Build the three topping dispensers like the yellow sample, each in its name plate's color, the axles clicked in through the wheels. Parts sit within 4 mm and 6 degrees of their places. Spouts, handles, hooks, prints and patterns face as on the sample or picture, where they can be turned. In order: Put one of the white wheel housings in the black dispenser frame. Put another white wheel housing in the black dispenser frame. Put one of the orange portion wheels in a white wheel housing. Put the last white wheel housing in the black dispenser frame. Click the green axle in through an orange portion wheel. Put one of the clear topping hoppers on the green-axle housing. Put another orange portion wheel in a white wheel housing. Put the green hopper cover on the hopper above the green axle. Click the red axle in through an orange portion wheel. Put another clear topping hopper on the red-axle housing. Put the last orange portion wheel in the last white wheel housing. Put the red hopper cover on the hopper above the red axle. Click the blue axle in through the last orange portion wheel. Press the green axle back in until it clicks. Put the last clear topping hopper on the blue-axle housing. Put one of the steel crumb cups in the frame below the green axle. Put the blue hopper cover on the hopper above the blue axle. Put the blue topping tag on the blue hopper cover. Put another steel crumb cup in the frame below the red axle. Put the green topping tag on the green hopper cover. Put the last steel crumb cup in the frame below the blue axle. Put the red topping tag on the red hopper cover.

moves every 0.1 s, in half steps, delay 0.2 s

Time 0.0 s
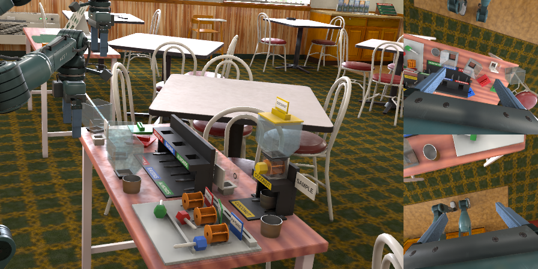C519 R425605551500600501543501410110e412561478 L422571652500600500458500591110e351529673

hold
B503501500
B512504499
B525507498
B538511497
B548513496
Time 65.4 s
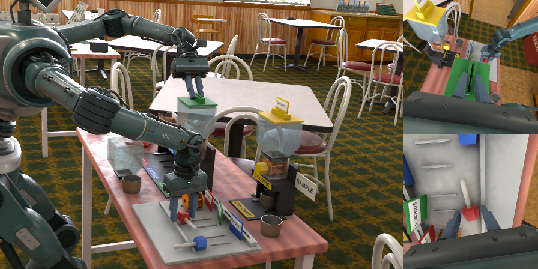C519 R500664555500600501415500447047e450578507 L504593618527571435408500461018e428552697

L500500500
hold
hold
hold
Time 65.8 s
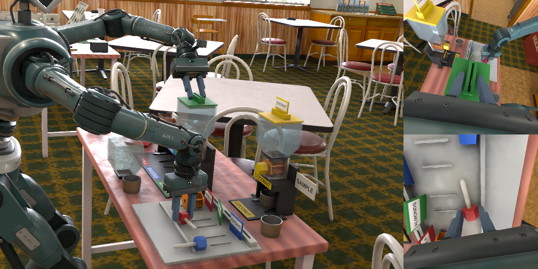C519 R500664555499600500415500447034e451578507 L504593618527571435408500461031e428552697

R500496500 L499496502
R499478502 L498480508
R496456505501498498500 L493462517
R478440523501490498500 L483446528502500501500
R458434542500482500500 L473444542506498502500e470454529
R445434558499474502500 L457468560511496505500e458450544
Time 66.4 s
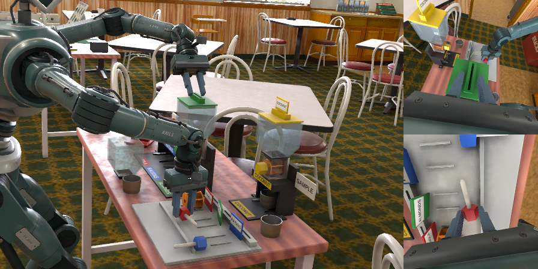C519 R498656557500600501417501445034e448577506 L503586621527571435408500461031e426549699

R439438565499470502500 L440502574515492507500
R437442569500470500500 L432526580518492510500
R436444573500468500500 L431534582520492510500
R437450577499466502500 L431538582520492510500
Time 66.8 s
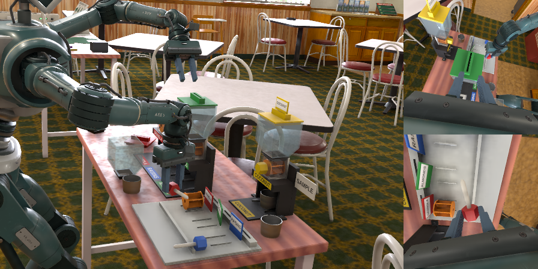C519 R487644568500600500428500431034e449575506 L493584633528577443410501457031e416540711

R441456585501466502500e544484541 L429538583519490512500
R447464593502464501500e557480559 L429538583519490512500
R454472597500464500500e565480570 L429538581519492512500
R459480600500462500500e568484587 L429538581519492512500e445482531
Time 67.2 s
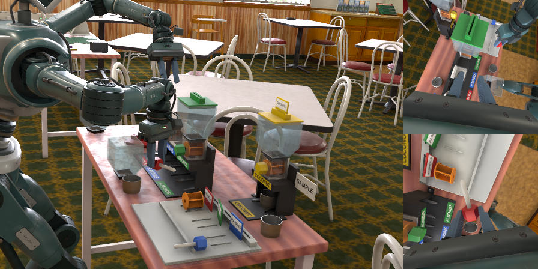C519 R475634585500600501446500416034e458572514 L479591650525586456413501451031e405535721

R464484604500462500500e565486597 L431536582519492512500e445480529
R468490607502462501500e559488603 L429534581519492512500
R471494608502462501500e550490611 L429536581519492514500
R473496609500462500500 L429536581519492514500
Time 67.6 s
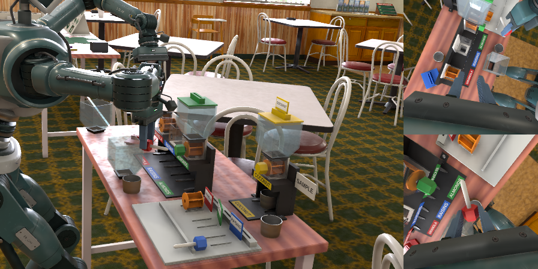C519 R465630609500600500475500403034e472569534 L462600670520594472416501446031e393532728

R475498610500462500500 L428536580519492514500e448522541
R475498610502462501500 L428536580519490514500e449546549
R475498610502462501500 L429536581517490513500e449554549
R475500610500462500500 L429536581517492513500e447552543
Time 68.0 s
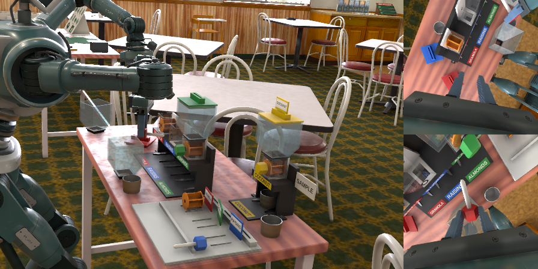C519 R460629632499600500503500400034e479568559 L448608687512598485420501440031e381536737

R478502608500462500500 L428536580518492516500e444554539
R478508606502464501500 L428534580518492516500e445550531
R479516596502466501500 L428534579516492515500e441554528
R485532562502478501500 L428534579516492515500e440560526
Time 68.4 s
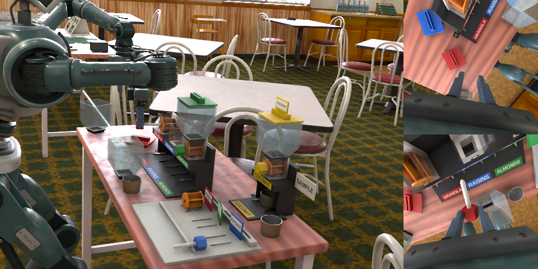C519 R456630652499600500527500404034e478569583 L435614702504600497423501436031e369547745

R494542527 L430534579516492515500e440558519
R501530504501498498500 L434530572514492515500
R502512499 L441526564513492512500
L450522556511494512500
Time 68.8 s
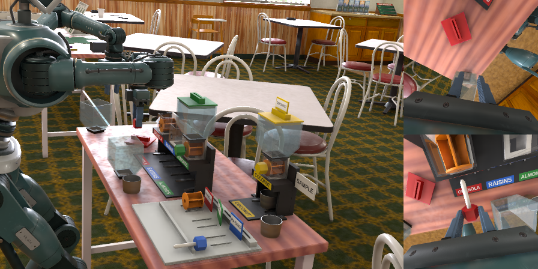C519 R454637663499600500539500408034e476573591 L418622721492599509428501430031e356559749

L456522549511494512500e466530502
L458520548512494510500
R500500500 L460518542510496509500
L475510528
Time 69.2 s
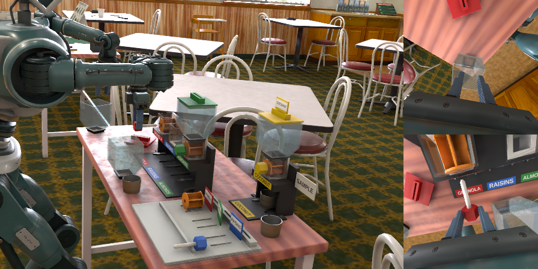C519 R454637663499600500540500408034e476573591 L408627732484597516432501427031e348565750

L491504510
hold
hold
R510500503501500502500 L500504500500500500540
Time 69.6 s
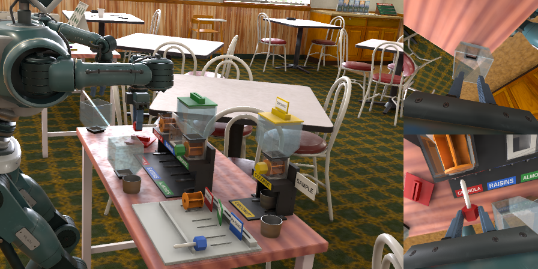C519 R454637663499600500539500408034e476573592 L405628736482597518432501427031e345567750

R517500507 L500506500500500500540
R522500509499500502500 L499508502500500500540
R522500511 L499510502500500500540
R528500513 L499510502500498500540
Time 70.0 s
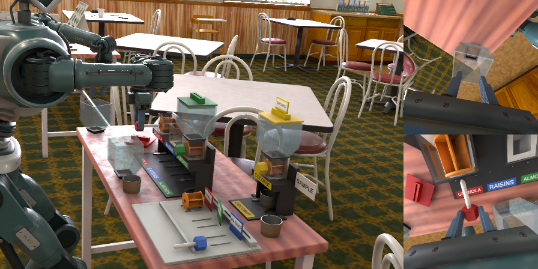C519 R457637664498600500539501408034e476573591 L405629736481597518432501427053e345567750

R529500513 L502508501500498500540
R520500508 L500508500500500500539
L499510502
L498512501
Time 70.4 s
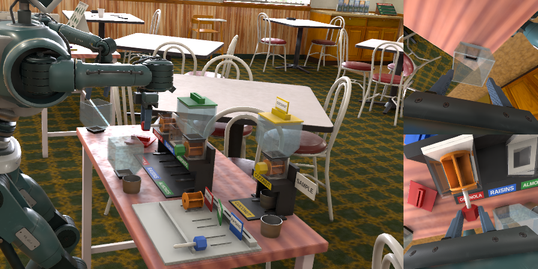C519 R462637666498600500539501408034e475574593 L405631736481597518433501426084e345568750

L498514501
L498520501
L497530503
L496542505
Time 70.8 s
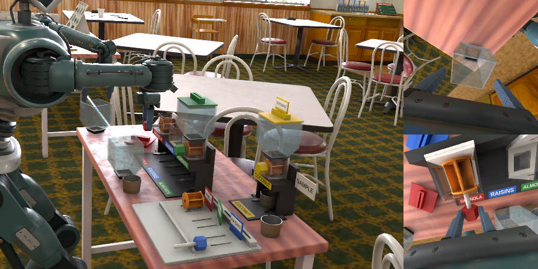C519 R462637667498600500540501408034e475574593 L405634736481597518432501426110e345568750

L496552505e503520503
L494550505e499522502
L494542505
L499524502
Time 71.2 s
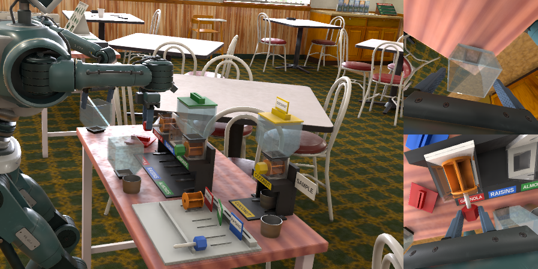C519 R462637667498600500540501408034e475574593 L404644737481596518433500426110e345572750

hold
L500500500
hold
hold
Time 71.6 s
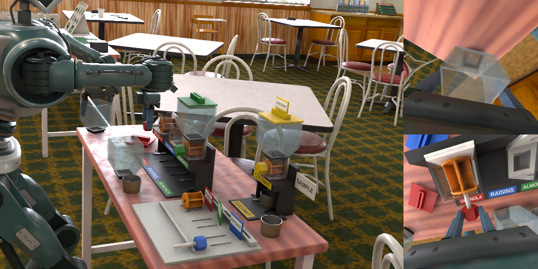C519 R462637666498600500540501408034e475574593 L404647738481596518433501426110e346572750

L500500500
R508500502
R519500508
R528500513
R531500516
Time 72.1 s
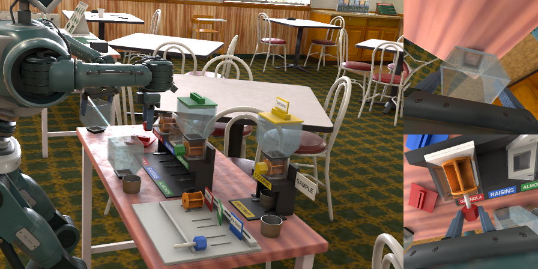C519 R464637667498600500540501408034e475574593 L403647738481596518432501426110e346572750

R535500517
R535500515
R533500514
R543502517e496496513
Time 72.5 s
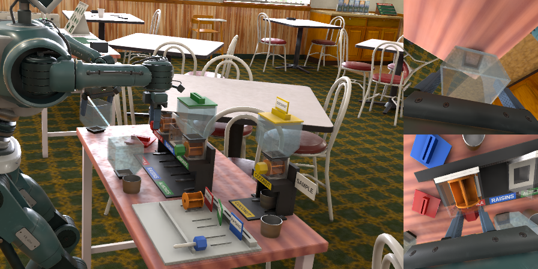C519 R469637670497600499540501408034e474575596 L403647738481597518432501426110e346572750

R538502514
R523502507
R506502500
R492502493
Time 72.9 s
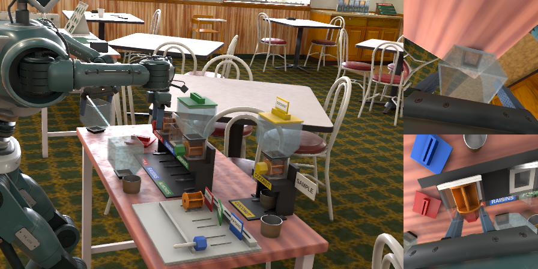C519 R470637670496600499540500408034e474574597 L403647738482597518432501426110e346572750

R486500492
R485500493
hold
hold
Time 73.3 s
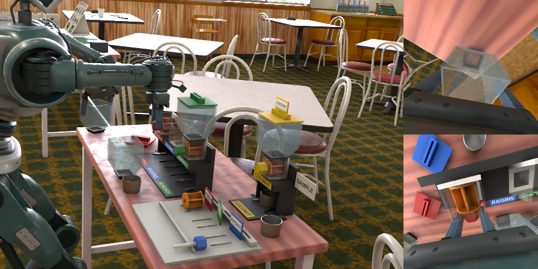C519 R470637670500600501540501408034e475574595 L404647738481596518432501426110e346572750

hold
R495500496499500504513 L498500499500500500475
R499498498500500500500
R488488492
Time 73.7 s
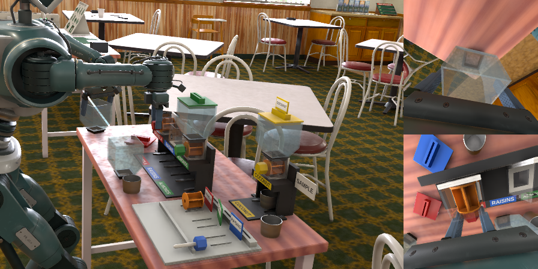C519 R470637670500600501540501408034e475574594 L404647738481596518432501426109e346572750

R472474487
R454456480e504472487
R447448469e506462475 L502496501
R464462439 L502478499
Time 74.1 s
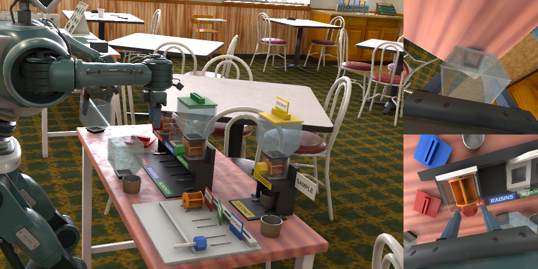C519 R466633668501600501540501408047e475571592 L403647738481596518432501426093e346572750

R487484406 L506456494500498500500
R500496389 L528440477500488500500
R502500390 L551438457502478501500
R504502390 L569444444502470501500e593458505
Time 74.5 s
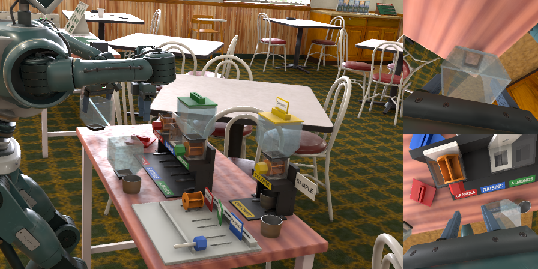C519 R459627650501600502540501408047e479567577 L406640736481597517435501424093e347571750

R504502390498502501500 L577450438500466500500e606456496
R502500390 L579454434500466500500
R502500390 L579456432500466500500
R504502390499500502500 L579456432500466500500
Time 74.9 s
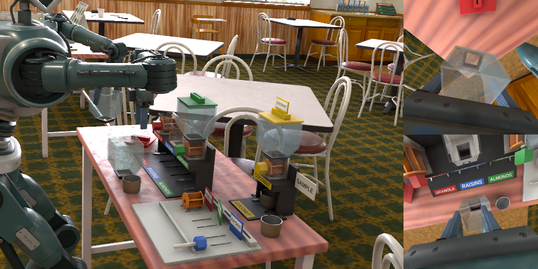C519 R460627631500600501539501408047e478567554 L419630725477596514452501413093e368563750

R510504392 L580454435500466500500
R523510396 L580454435500466500500e587468462
R540518403e445510400 L579452434501466498500e580468457
R557526415e447510419 L578448436501466498500e575472454
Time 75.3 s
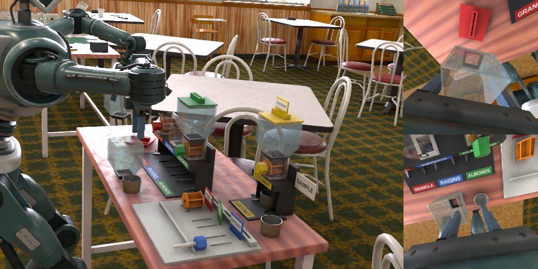C519 R462627605500600502539502408047e469570530 L437619709474596507477501403093e388557743

R570530427 L577444438501468498500e569472450
R579534440 L574442441498468499500e564472446
R587538449 L572438440498468499500
R592540459 L574438441500468500500
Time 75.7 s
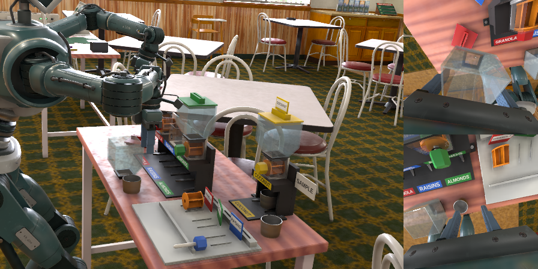C519 R473633591500600501539502408047e460572516 L451609697474597501499501400093e403551732

R593542461 L577446438501468498500
R590540465 L578474436501468498500
R585538467498502499500 L575500437500468500500
R570530475 L564518448500474500500
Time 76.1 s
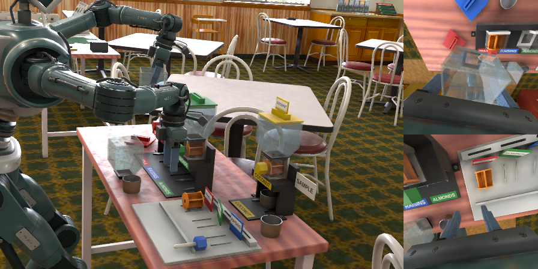C519 R493641582499600501539501408047e459575516 L467597684475597494522500402093e415547718

R552522480 L546522464501480498500
R526510489 L524516482
R509502498
L500500500500500500500
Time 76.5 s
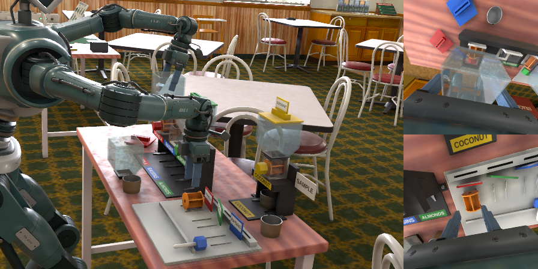C519 R506647577500600501538501408047e462577518 L479601673476597490539500408093e423551708

hold
R500502500500500500468 L499500502
R498520499 L499510502
R498538501 L499520502500498500500
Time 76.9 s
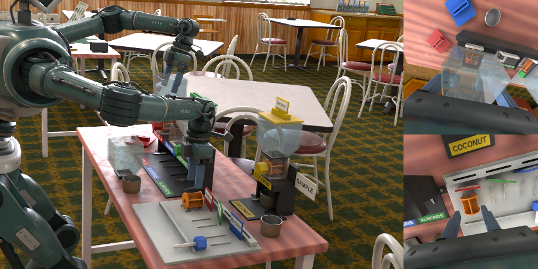C519 R506647577500600501538501408041e462577518 L479601673476597490539500408093e423551708

R499546502 L499522502
R499540502e506508508 L499516502
R498526501e505498506 L500516500
Re500498500 L500516500
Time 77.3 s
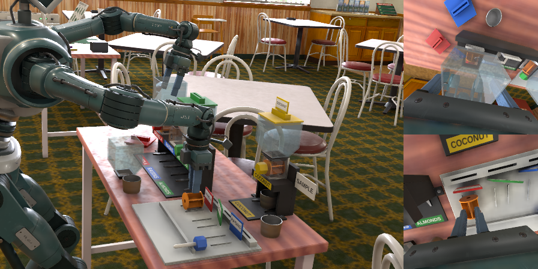C519 R506655577500600501538501408015e463579520 L479605674476597490540500408093e423553709

R500500500 L500510500
hold
L500500500
hold
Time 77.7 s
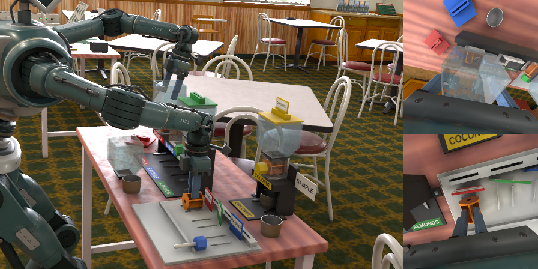C519 R506657577500600501538501408015e463579520 L479607674476597490540500408093e423553709

R500500500500500500485 L500502500500500500513
hold
hold
hold
hold
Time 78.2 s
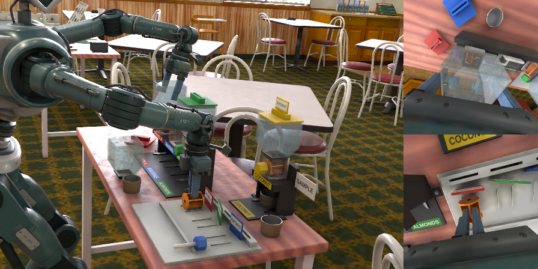C519 R506657577500600501538501408002e463579520 L479607674476597490540500408106e423554709

hold
R500496500 L500496500
R500478500 L504476501
R496454501 L506452502
R480428502501506498500 L508428502
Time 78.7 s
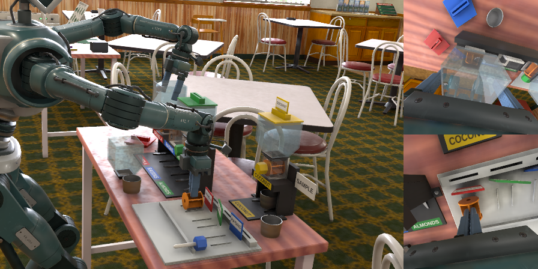C519 R506654577500600501538501408002e463578520 L480604674476597490540500408106e423553709

R465412504501510498500 L505416506500502500500
R452404506501514498500 L485424516501510496500
R444404512500514500500 L459444531502518492500
R437412529500512500500 L432474546503526490500e436466573
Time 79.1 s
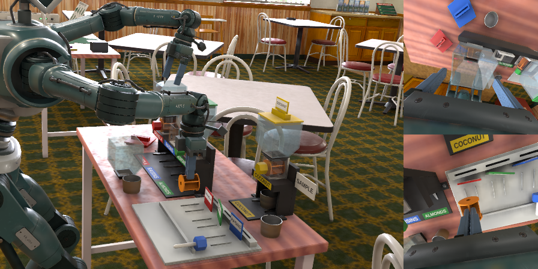C519 R498636578502600501531500405002e459574515 L478589676478597491536500407106e422546706

R436422547e506470508 L415498552503534489500
R435434564e523470528 L408522554503536489500
R437444577499496502500e536470546 L415540554502536488500
R440458588499492504500 L431562554502534488500
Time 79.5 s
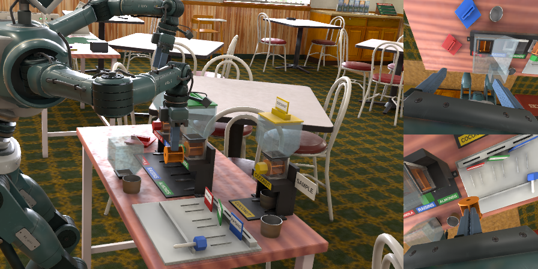C519 R486621587502600501527500404002e459569516 L463588686484599498516500401106e407542723

R444466594501490504500 L448582553501530490500
R448472597501488504500 L467594546500524492500
R455476601499486502500 L481602542500520494500
R472482606499488502500 L493606538500516494500
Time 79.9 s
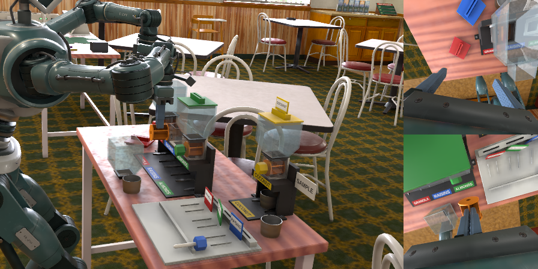C519 R473613608499600500535500406002e469564531 L452607698493600501492501400106e394549737

R496486610501492502500e533480606 L499610537499514496500
R527496602502494501500e522484599 L502608534497514495500
R555506594 L505608531497512495500
R575512583 L507608531500512494500
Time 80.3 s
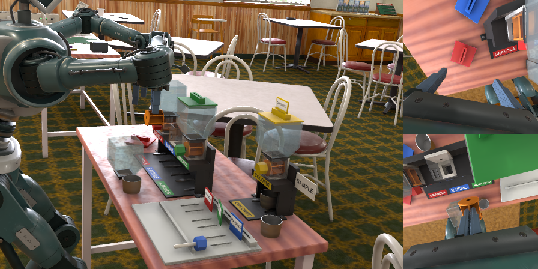C519 R473611628498600500540500408002e477559553 L452627704496600501483500401106e391560742

R580516572501502498500 L508602530500512494500e501540504
R571514557 L505584526499510496500
R551510538 L502560520
R530506519 L501532511501502498500
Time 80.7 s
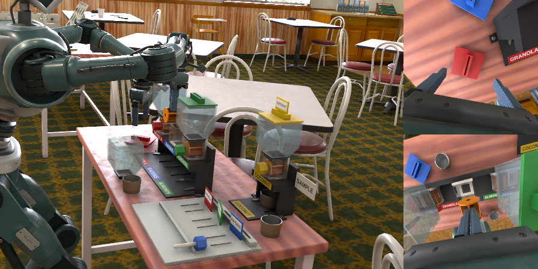C519 R488613644499600500540500408002e478561569 L453648711500600500475500403106e390569744

L501510502
R502500499
hold
hold
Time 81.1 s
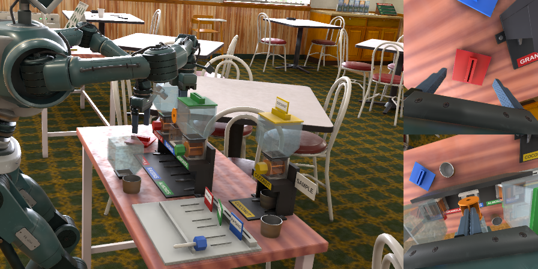C519 R492614646500600500540500408002e478562572 L453652712500600501474501404106e391571744

hold
R500512500 L500508500500500500460
R501524502502500499500 L500516500500500500460
R501528502 L501520502500500500460
R500526500 L501520502500502500460
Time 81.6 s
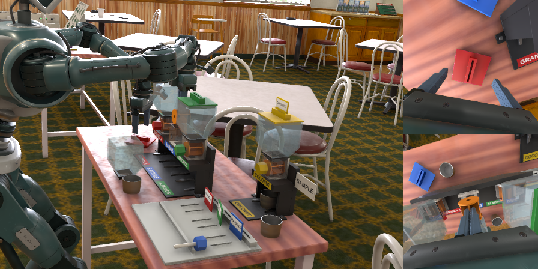C519 R492617646500600501540501408002e479563572 L453654712500600501474501403088e391572744

R500528500 L500524500500502500460
R500536500 L500528500498500499464
R500542500e502516501 L502532501
R500544500e501512502 L499534502
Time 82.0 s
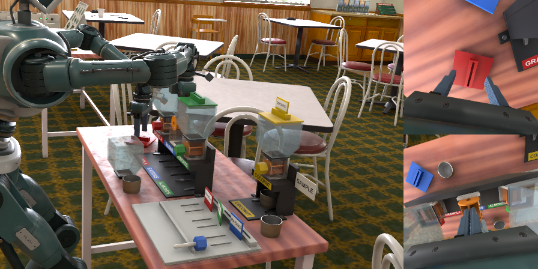C519 R492624646500600501540501408002e479567572 L454659712501600500473500404052e392575743

R500542500 L500522500
R500538500
R500522500
L500500500
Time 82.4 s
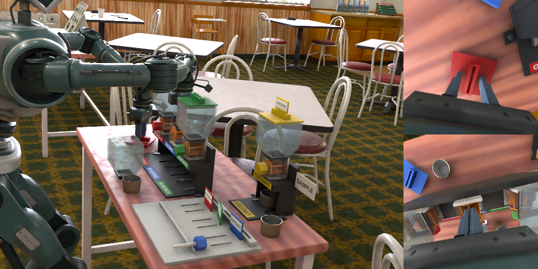C519 R492632646500600501540501408002e479570572 L454663712501600500473500404039e393577743

hold
hold
R500500500500500500511 L500500500500500500470
hold
hold
